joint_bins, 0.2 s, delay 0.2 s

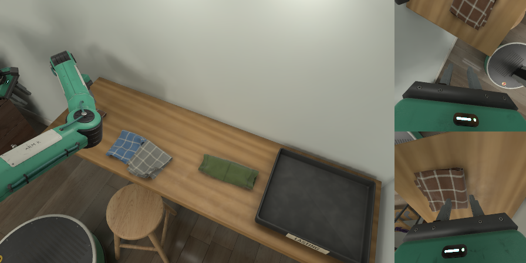R joints 74 3 -84 68 -112 102 145, 636 20 54, -2 -25 -97, 99 14 -6, 44. L joints 80 55 -89 131 66 -79 14, 485 194 126, 29 -10 -95, -87 -45 -22, 35. Torso joints 682. Base. Camera 234 -809 927, 50 33 -80, 55 -83 0

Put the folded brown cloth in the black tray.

128 127 128 127 128 128 127 103 128 128 128 128 128 128 128 82 128 128 128 128
